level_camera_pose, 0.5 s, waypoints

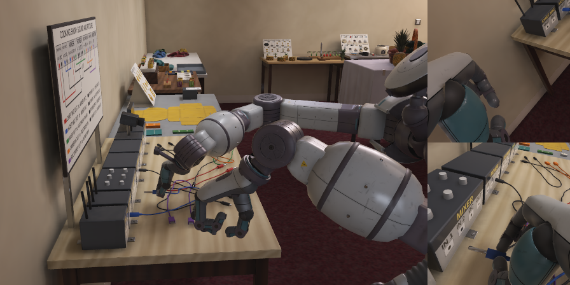R -194 645 1444, -40 92 -3, -9 -1 100, 1, tips 25 41 133, 27 69 135, 9 56 77. L 14 470 835, 0 100 0, 96 0 -29, 6, tips 24 -39 133, 26 -77 135, 9 -54 93. Base. Camera 702, 0 30 95, 100 0 0
R452661611460592497491499600001t500500500i500500500m500500500 L504618459500600500596500471006t500500500i500500500m500500500 B500500500

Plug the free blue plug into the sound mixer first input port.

R449664610464593499497500600000t502509496i501493496m500500501 Lt499501500
